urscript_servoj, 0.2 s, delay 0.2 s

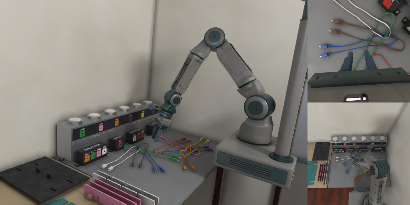R joints 5 37 27 125 -47 7 12, 498 173 108, 22 24 -94, 75 -66 1, 30. Torso joints 586. Camera -154 1229 573, 53 -82 -22, -83 -55 8
servoj([0.0957, 0.6463, 0.4651, 2.1759, -0.8250, 0.1260, 0.2077])
rq_move(185)
set_torso([0.586])

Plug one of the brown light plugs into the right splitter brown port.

servoj([0.3980, 0.9570, 0.9197, 1.9921, -0.9191, 0.4159, -0.3487])
